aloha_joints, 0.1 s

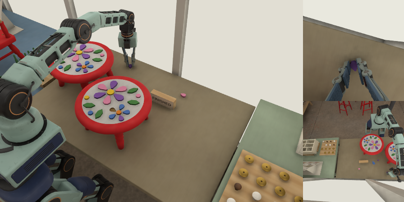R joints -9 80 -10 33 10 68 -27, 723 76 28, 0 -1 -100, 52 -86 1, 19. Torso joints 323. Base. Camera -166 -657 917, 57 38 -73, 54 -84 -1
[-0.161, 1.391, -0.172, 0.576, 0.175, 1.182, -0.480, 0.14, 0.323, 0.000, 0.000, 0.000]

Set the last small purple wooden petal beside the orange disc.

[-0.162, 1.378, -0.172, 0.592, 0.174, 1.180, -0.481, 0.00, 0.323, 0.000, 0.000, 0.000]
